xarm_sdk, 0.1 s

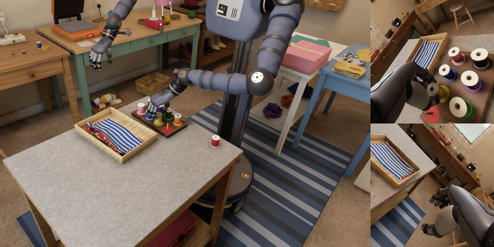R 479 -440 952, 8 3 -100, 95 28 9, 52, tips 15 13 124, 21 80 125, 3 80 126, -13 80 122, -27 83 109. L 446 -69 847, 4 -2 -100, -84 54 -4, 26, tips 15 -25 125, 21 -65 126, 4 -66 126, -13 -59 122, -28 -61 110. Base. Camera 1101 669 1525, -61 -53 -59, -69 72 7
right.set_servo_cartesian([479.5, -439.8, 952.1, 174.9, -0.2, 106.6])
right.set_gripper_position(462)
right.move_thumb(15.1, 12.9, 124.3)
right.move_index(21.3, 80.2, 125.4)
right.move_middle(3.5, 80.0, 125.6)
right.move_ring(-12.6, 80.4, 121.8)
right.move_little(-27.2, 82.8, 109.0)
left.set_servo_cartesian([446.4, -68.9, 847.5, -177.5, 0.0, -122.8])
left.set_gripper_position(228)
left.move_thumb(15.1, -24.9, 124.6)
left.move_index(20.8, -65.3, 126.2)
left.move_middle(4.1, -66.1, 125.6)
left.move_ring(-12.8, -58.8, 121.8)
left.move_little(-27.6, -61.3, 109.5)
base.move(0.0, 0.0, 0.0)

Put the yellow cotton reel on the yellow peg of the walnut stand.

right.set_servo_cartesian([479.4, -439.8, 952.3, 174.9, -0.2, 106.6])
right.set_gripper_position(459)
right.move_thumb(15.2, 13.0, 124.3)
right.move_index(21.2, 79.8, 125.4)
right.move_ring(-12.5, 80.1, 121.7)
right.move_little(-27.2, 82.9, 109.0)
left.set_servo_cartesian([446.4, -68.9, 842.6, -177.4, 0.0, -122.8])
left.set_gripper_position(97)
left.move_thumb(16.8, -40.3, 120.7)
left.move_index(20.1, -52.8, 122.4)
left.move_middle(4.3, -62.4, 124.4)
left.move_ring(-12.8, -59.6, 121.8)
